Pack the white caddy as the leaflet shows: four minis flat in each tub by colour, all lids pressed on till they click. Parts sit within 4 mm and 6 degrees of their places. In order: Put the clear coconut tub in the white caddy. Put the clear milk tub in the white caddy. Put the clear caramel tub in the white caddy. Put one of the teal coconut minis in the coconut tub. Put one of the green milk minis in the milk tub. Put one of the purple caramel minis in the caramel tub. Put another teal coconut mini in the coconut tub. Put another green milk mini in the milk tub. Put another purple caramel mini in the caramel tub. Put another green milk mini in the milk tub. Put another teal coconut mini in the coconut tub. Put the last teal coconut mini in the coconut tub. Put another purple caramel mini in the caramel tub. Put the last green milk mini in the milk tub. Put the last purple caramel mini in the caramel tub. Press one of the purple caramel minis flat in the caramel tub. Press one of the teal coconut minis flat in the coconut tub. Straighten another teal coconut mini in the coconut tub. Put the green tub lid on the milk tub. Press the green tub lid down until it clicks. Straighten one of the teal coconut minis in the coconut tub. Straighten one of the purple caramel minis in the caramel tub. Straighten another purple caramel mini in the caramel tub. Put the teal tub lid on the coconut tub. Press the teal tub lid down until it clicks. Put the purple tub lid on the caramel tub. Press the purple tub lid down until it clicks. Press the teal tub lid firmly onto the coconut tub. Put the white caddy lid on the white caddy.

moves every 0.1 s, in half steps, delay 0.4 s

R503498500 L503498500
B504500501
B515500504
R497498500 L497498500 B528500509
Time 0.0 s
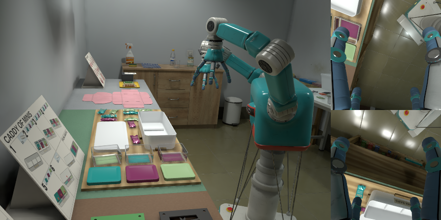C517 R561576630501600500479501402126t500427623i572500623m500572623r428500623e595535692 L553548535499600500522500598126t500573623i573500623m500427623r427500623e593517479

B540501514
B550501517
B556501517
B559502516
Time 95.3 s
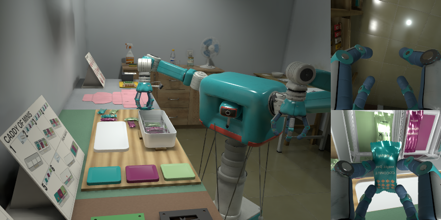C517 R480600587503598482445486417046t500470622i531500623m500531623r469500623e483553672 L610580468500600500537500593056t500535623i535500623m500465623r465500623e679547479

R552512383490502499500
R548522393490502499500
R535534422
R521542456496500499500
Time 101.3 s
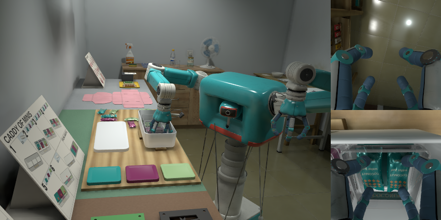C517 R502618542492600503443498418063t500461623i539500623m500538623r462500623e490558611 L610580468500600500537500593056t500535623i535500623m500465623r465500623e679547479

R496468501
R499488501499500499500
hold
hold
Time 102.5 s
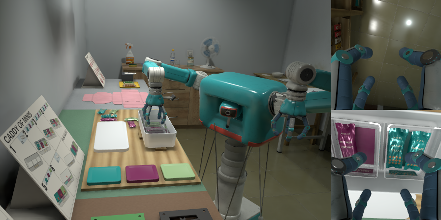C517 R492604555500600500452500412078t500453623i546500624m500546623r454500623e485552625 L610580468500600500537500593056t500535623i535500623m500465623r465500623e679547479

R429498613501460499500
R431496612501458501500
R431498612501458501500
R431498612501458501500
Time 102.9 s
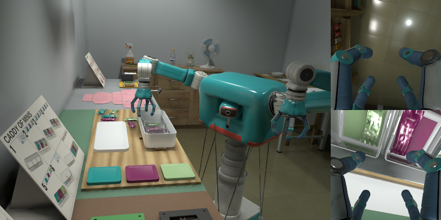C517 R477603580500600500475500403081t500452623i548500623m500547623r453500623e480553650 L610580468500600500537500593056t500535623i535500623m500465623r465500623e679547479

R429496613501458501500
R431496612501460501500e527494564
R431496612500462500500
R431498612500464500500
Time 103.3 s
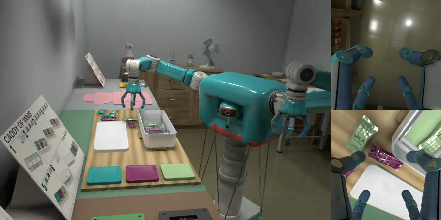C517 R461603605500600500506500400081t500452623i548500623m500547623r453500623e483554672 L610580468500600500537500593056t500535623i535500623m500465623r465500623e679547479

R432510610501468501500
R434522606501472501500
R446540588501478501500
R460556565501486501500
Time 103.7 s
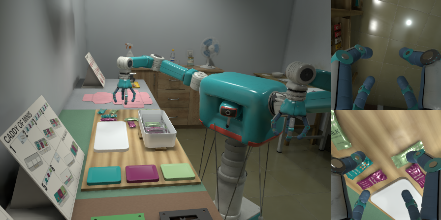C517 R446603629500600499535499406081t500452623i548500623m500547623r453500623e489554687 L610580468500600500537500593056t500535623i535500623m500465623r465500623e679547479

R476560538
R490552516500498500500
R497532506
hold
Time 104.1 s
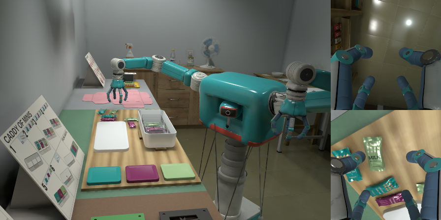C517 R433610650500600500551500414081t500452623i548500623m500547623r453500623e492556693 L610580468500600500537500593056t500535623i535500623m500465623r465500623e679547479

R503498500501500501500
R503496500
hold
hold
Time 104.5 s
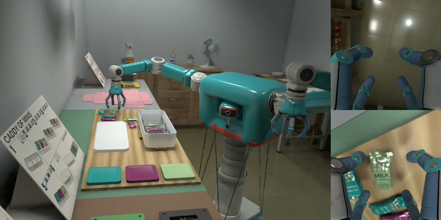C517 R430620654500600500553500415081t500452623i548500623m500547623r453500623e491559694 L610580468500600500537500593056t500535623i535500623m500465623r465500623e679547479

hold
R493506493500494500500
R487518484500488500500
R490528487
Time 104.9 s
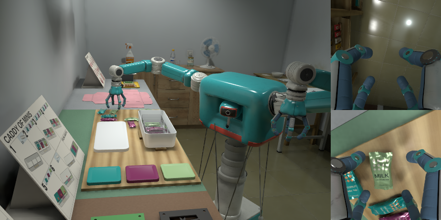C517 R431620654500600500553500415081t500452623i548500623m500547623r453500623e492559694 L610580468500600500537500593056t500535623i535500623m500465623r465500623e679547479

R496530496e494506492
R500524500
R501514501
R501508501
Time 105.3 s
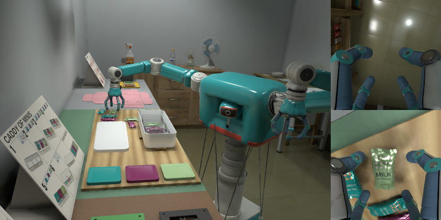C517 R429623652500600500557500418081t500452623i548500623m500547623r453500623e490561692 L610580468500600500537500593056t500535623i535500623m500465623r465500623e679547479

hold
hold
R501496501t500504500i496500500m500496500r505500500
R501490501t500512500i488500500m500488500r512500500
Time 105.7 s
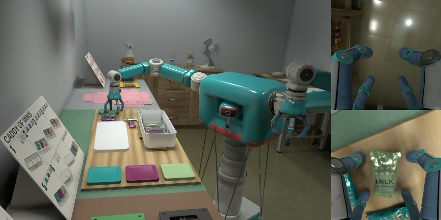C517 R428628652500600500557500418081t500452623i548500623m500547623r453500623e489562691 L610580468500600500537500593056t500535623i535500623m500465623r465500623e679547479

R501490501499500501500t500512500r512500500
Rt500512500i488500500m500488500r512500500
Rt500512500i488500500m500488500r512500500
R500496500t500503499i496500499m500496499r504500499
Rt500505498i491500498m500492498r507500498
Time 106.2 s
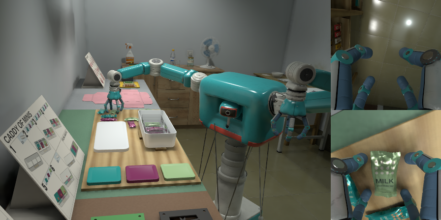C517 R428627652500600500557500418069t500459623i542500623m500542623r459500623e489562691 L610580468500600500537500593056t500535623i535500623m500465623r465500623e679547479

Ri492500497r507500498
Rt500507498i491500498m500492498r509500498
Rt500507499i492500498m500491498r510500498
Ri490500498m500490498r512500497
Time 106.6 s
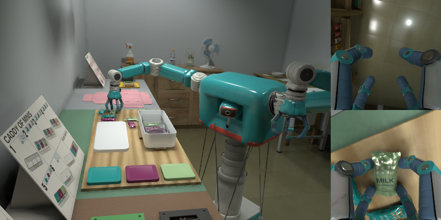C517 R429626652500600500557500418051t500468623i533500623m500532623r468500623e489561691 L610580468500600500537500593056t500535623i535500623m500465623r465500623e679547479

Rt500507498m500489497
hold
R501494501t500507498i490500497
R503472500
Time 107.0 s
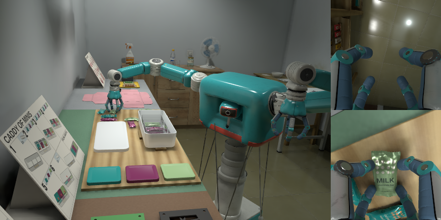C517 R428626652500600500557500418047t500470623i531500622m500531623r469500623e489561691 L610580468500600500537500593056t500535623i535500623m500465623r465500623e679547479

R504444499
R510426493
R518422487500498500500
R530424476501490499500
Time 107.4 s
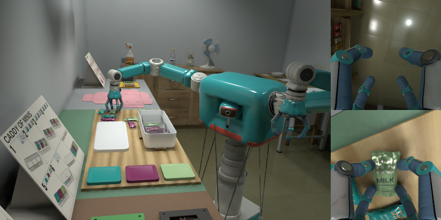C517 R429626652500600500558500418047t500470623i531500623m500531623r469500623e489561691 L610580468500600500537500593056t500535623i535500623m500465623r465500623e679547479

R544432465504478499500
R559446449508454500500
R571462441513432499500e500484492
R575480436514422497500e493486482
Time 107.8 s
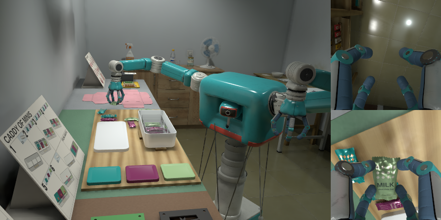C517 R431610649500600500559500419046t500471623i531500623m500531623r469500623e491557692 L610580468500600500537500593056t500535623i535500623m500465623r465500623e679547479

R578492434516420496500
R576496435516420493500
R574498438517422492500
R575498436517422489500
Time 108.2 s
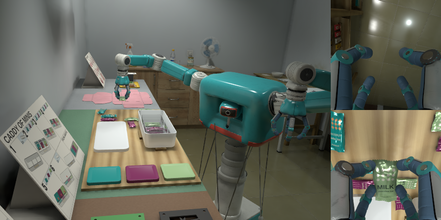C517 R445600638499600507586505448046t500471623i530500623m500531623r469500623e491554691 L610580468500600500537500593056t500535623i535500623m500465623r465500623e679547479

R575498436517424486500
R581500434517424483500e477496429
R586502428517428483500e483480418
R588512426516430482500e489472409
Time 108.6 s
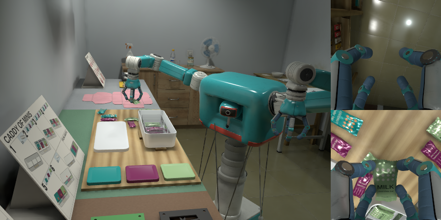C517 R461600624496598518600503508046t500471623i530500623m500531623r469500623e488553684 L610580468500600500537500593056t500535623i535500623m500465623r465500623e679547479

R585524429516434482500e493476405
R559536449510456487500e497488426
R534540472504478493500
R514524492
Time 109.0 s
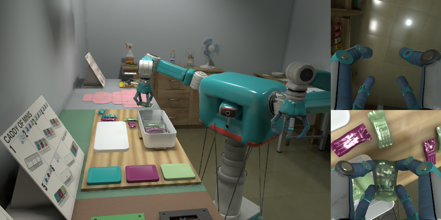C517 R479600608495596529579487560046t500471623i530500623m500531623r469500623e483551669 L610580468500600500537500593056t500535623i535500623m500465623r465500623e679547479

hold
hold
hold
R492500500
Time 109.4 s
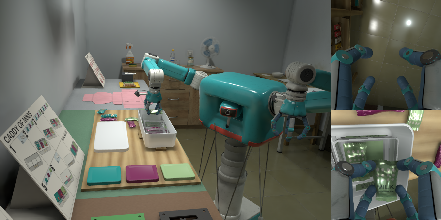C517 R490608599494594534557476578046t500471623i530500623m500531623r469500623e481549653 L610580468500600500537500593056t500535623i535500623m500465623r465500623e679547479

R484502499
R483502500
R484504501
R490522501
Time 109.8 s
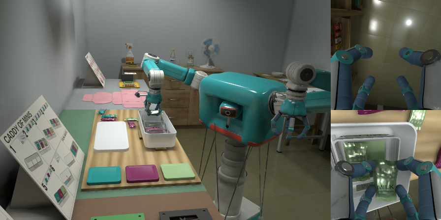C517 R490609599494594533558476578046t500471623i530500623m500531623r469500623e481549653 L610580468500600500537500593056t500535623i535500623m500465623r465500623e679547479

R497542500
R500542500
R501530501
R503516500
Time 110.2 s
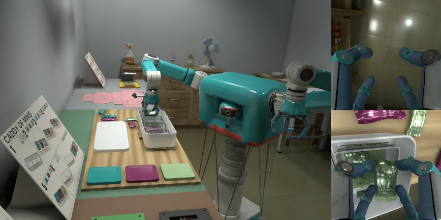C517 R486610599494594533558476578046t500471623i530500623m500531623r469500623e481550653 L610580468500600500537500593056t500535623i535500623m500465623r465500623e679547479

hold
hold
hold
Rt500505498m500491497r509500497
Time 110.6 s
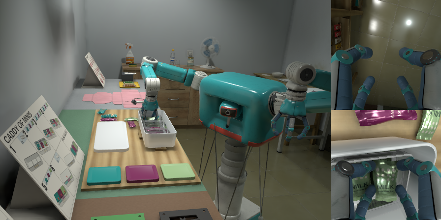C517 R486619599494594533558476578046t500471623i530500623m500531623r469500623e480555652 L610580468500600500537500593056t500535623i535500623m500465623r465500623e679547479

Rt500501500i496500499m500496499r504500499
Rt500496500i502500500m500502500r498500500
Rt500495501i504500501m500504501r496500501
Rt500494501i505500501m500505501
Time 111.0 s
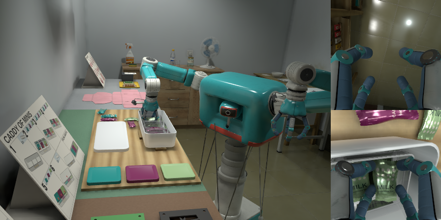C517 R486619598494594533558476578046t500471623i530500623m500531623r469500623e480555652 L610580468500600500537500593056t500535623i535500623m500465623r465500623e679547479

Rr495500501
Rt500495501i502500500m500506501
Rt500495500r494500500
R500488503m500507500r493500500
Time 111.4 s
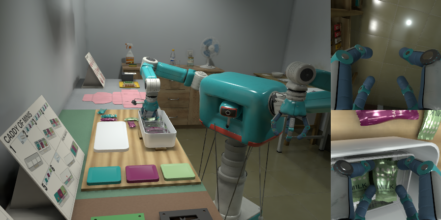C517 R486619598494594533558476578049t500468623i532500623m500531623r469500623e480555652 L610580468500600500537500593056t500535623i535500623m500465623r465500623e679547479

R500468503r492500501
R500450503t500499500m500504500r496500501e507472507
R501438501t500502500m500499500r501500500
R501450501m500497500
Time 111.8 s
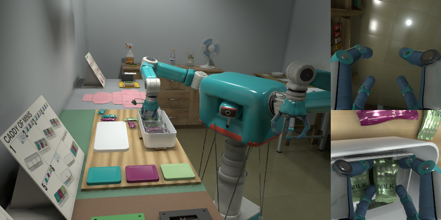C517 R486619598494594533558476578053t500465623i535500623m500532623r468500623e480555652 L610580468500600500537500593056t500535623i535500623m500465623r465500623e679547479

R500476500t500502500r503500500
Rr502500500
hold
hold
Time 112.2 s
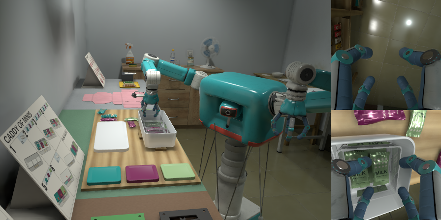C517 R486608599494594533558477578060t500464623i535500623m500537623r463500623e481550653 L610580468500600500537500593056t500535623i535500623m500465623r465500623e679547479

R514498500477502500500t500496500i504500500m500504500r496500500
R525500500455502500500
R530500501446502500500t500497500i503500500
R528502500449502500500
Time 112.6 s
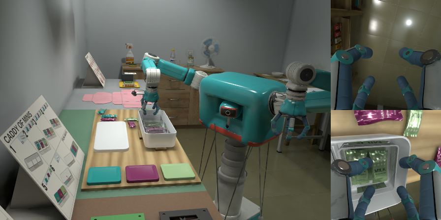C517 R486607599494594533558476578056t500465623i535500623m500535623r465500623e481549653 L610580468500600500537500593056t500535623i535500623m500465623r465500623e679547479

R518514499469502500500
R506528500489502500500
R500536500
R500536500
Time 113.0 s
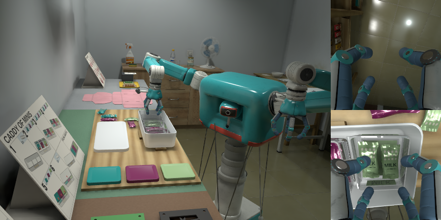C517 R491608598494600502559502581063t500461623i538500623m500538623r462500623e483550666 L610580468500600500537500593056t500535623i535500623m500465623r465500623e679547479

R501536501e496512493
R503534500e497506492
R500520500e499504493
R497504500e499504499
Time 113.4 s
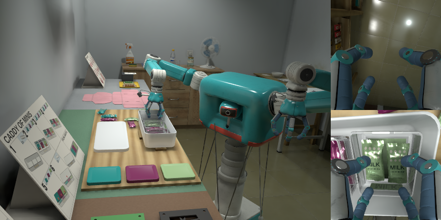C517 R492614597494600493560509580063t500462623i538500623m500539623r461500623e483553673 L610580468500600500537500593056t500535623i535500623m500465623r465500623e679547479

R496504501
R494504500
R494502500m500500501
hold
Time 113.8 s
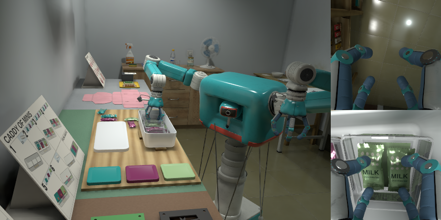C517 R492620597494600493560509580063t500462623i538500623m500539622r461500623e483554671 L611580468500600500537500593056t500535623i535500623m500465623r465500623e679547479

R496502501
hold
R499492501m500499502
R499478501
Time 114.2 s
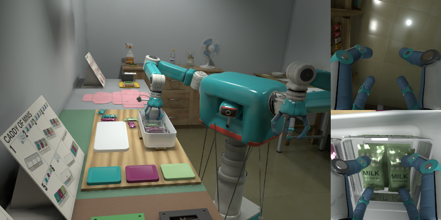C517 R491620597494600493560509580064t500462623i538500623m500539622r461500623e483554671 L611580468500600500537500593056t500535623i535500623m500465623r465500623e679547479

R499462501503500497500m500499501
R497450500506500494500m500499499
R494446500506498492500m500500499
R494450500506498492500
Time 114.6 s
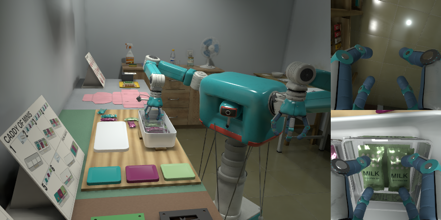C517 R491619597494600493560509580064t500462623i538500623m500539624r461500623e483554671 L610580468500600500537500593056t500535623i535500623m500465623r465500623e679547479

R499470501506500494500
R500488500
hold
R501498501
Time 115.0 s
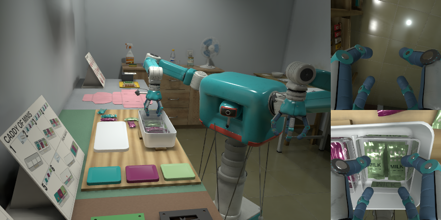C517 R490609597499600497560503580063t500462623i538500623m500538623r461500623e483551671 L610580468500600500537500593056t500535623i535500623m500465623r465500623e679547479

R500496503500506500500t500496500i504500500m500504500r496500500
R487492504500530500500t500495500i505500500m500505500r495500500
R476488507500556500500
R466490511500574500500e507490513
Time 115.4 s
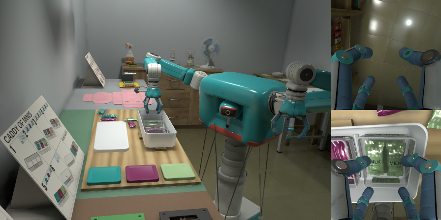C517 R490606597501600499560500580063t500462623i538500623m500539623r461500623e483550670 L610580468500600500537500593056t500535623i535500623m500465623r465500623e679547479

R458492514500580500500
R448492516500582500500
R443492517501580499500
R439494518501580499500
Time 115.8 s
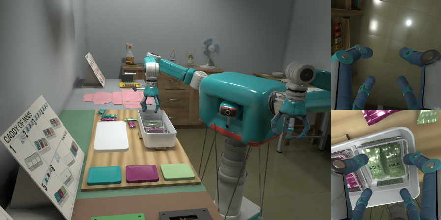C517 R486605598501600499580500559072t500457623i543500623m500543623r457500623e484550671 L610580468500600500537500593056t500535623i535500623m500465623r465500623e679547479

R436496518501582499500e501498504
R443496517500580500500e501496501
R452496514501576501500e500500500
R458498514501578501500e500498497
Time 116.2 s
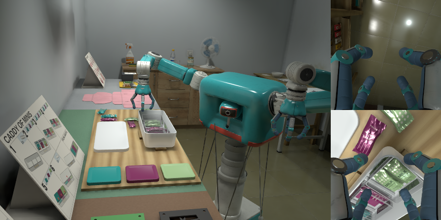C517 R474604601501600499600499502073t500457623i543500623m500543623r457500623e485549674 L610580468500600500537500593056t500535623i535500623m500465623r465500623e679547479

R459498513500580500500
R459496513499580501500
R458498514500580500500
R456500513500582500500
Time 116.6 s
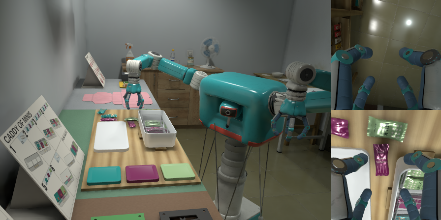C517 R462604605501600500583500444073t500457623i543500623m500543623r457500623e485549674 L610580468500600500537500593056t500535623i535500623m500465623r465500623e679547479

R456502513500582500500
R455504514500582500500e499498490
R458506514500580500500
R459510513499580501500
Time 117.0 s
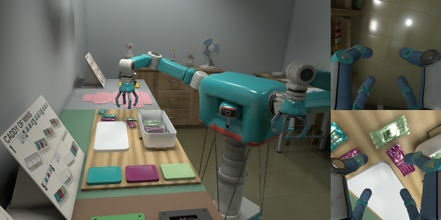C517 R453604608500600500535500406073t500457623i543500623m500543623r457500623e485549674 L610580468500600500537500593056t500535623i535500623m500465623r465500623e679547479

R458520514500578500500
R458532514500562500500
R459544513500544500500
R472550508500524503500
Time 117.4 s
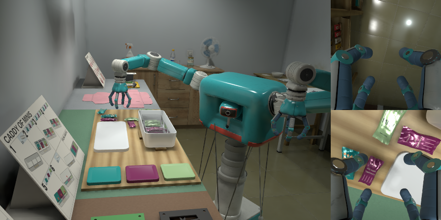C517 R443605610500600500473500404073t500457623i543500623m500543623r457500623e484549671 L610580468500600500537500593056t500535623i535500623m500465623r465500623e679547479

R486548506e493516493
R494528503500500500500e499506496
R499508501
hold
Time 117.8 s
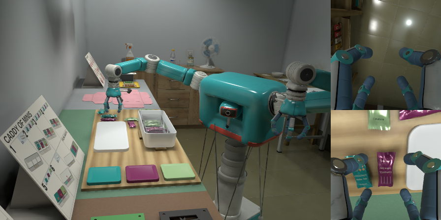C517 R434614613500600500436500423073t500457623i543500623m500543623r457500623e482553668 L610580468500600500537500593056t500535623i535500623m500465623r465500623e679547479

hold
R487506496499496501500t500503500i497500500m500497500r503500500
R475516492499492501500t500504499i494500499m500494499r506500499
R482526493500494500500t500503500i497500500m500497500r503500500
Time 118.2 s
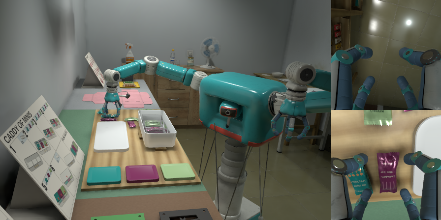C517 R432620614500600500435500424073t500457623i543500623m500543623r457500623e481556667 L610580468500600500537500593056t500535623i535500623m500465623r465500623e679547479

R494530497t500504500i495500500m500495500r505500500
R500524500t500500501i501500500m500501500r499500500
R501516501i501500500m500501500r499500500
R501508501
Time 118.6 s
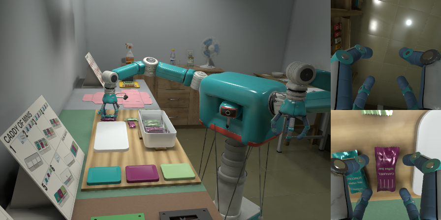C517 R429623612500600499438499422067t500460623i540500623m500540623r460500623e480557664 L610580468500600500537500593056t500535623i535500623m500465623r465500623e679547479

Rt500499500
hold
Ri502500500
R501500501
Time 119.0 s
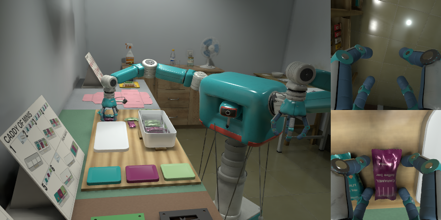C517 R429627612500600500438499422065t500461623i539500623m500540623r460500623e480560663 L610580468500600500537500593056t500535623i535500623m500465623r465500623e679547479

R501494501
R501486501t500498500i502500501
Rt500499500i501500500
Ri499500500
Ri499500500
R500496500
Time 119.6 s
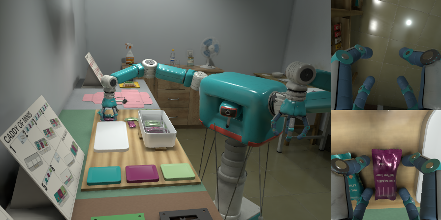C517 R429627612500600500438500422066t500460623i540500623m500540623r460500623e480560663 L610580468500600500537500593056t500535623i535500623m500465623r465500623e679547479

Rt500504500i496500500m500496500r504500500
R503496500t500512500i488500500m500488500r512500500
Rt500512500i488500500
Rt500504500i497500500m500497500r503500500
Rt500504498i493500498m500494498r506500498
Rt500505498i491500497m500490497r509500497
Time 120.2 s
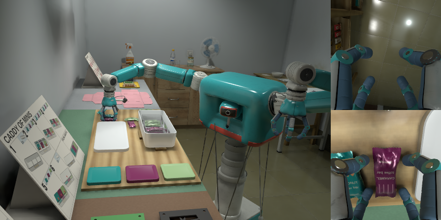C517 R428626612500600500438500422066t500460623i540500623m500540623r460500623e480560663 L610580468500600500537500593056t500535623i535500623m500465623r465500623e679547479

Rt500506498i490500497r510500497
Rt500507498i490500497m500488497r511500497
hold
hold
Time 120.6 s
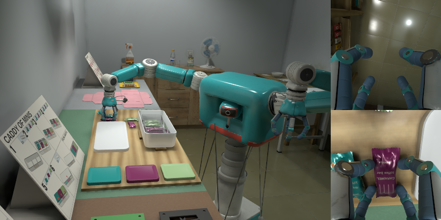C517 R429626612500600500438499422049t500469623i532500623m500532623r468500623e480560663 L610580468500600500537500593056t500535623i535500623m500465623r465500623e679547479

hold
hold
R500492500
R501470501
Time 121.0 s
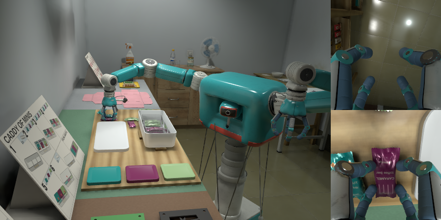C517 R429626612500600500438500422045t500471622i529500622m500530623r470500622e480560663 L610580468500600500537500593056t500535623i535500623m500465623r465500623e679547479

R504442499
R511424494
R521420487e510462501
R535424479499500499500
R551430469496500499500
R572446453490498499500
